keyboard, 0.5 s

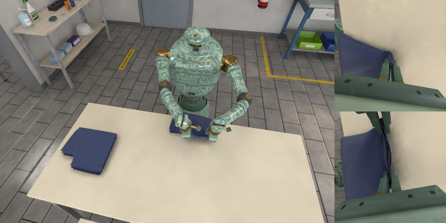R 128 1069 734, 32 93 15, -11 20 -97, 8. L 243 1071 712, -9 97 22, -19 20 -96, 8. Base. Camera 1106, -2 75 66, 100 3 0

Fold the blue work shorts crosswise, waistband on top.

R> a1 f2 s3 x1 L> f1 s3 x1
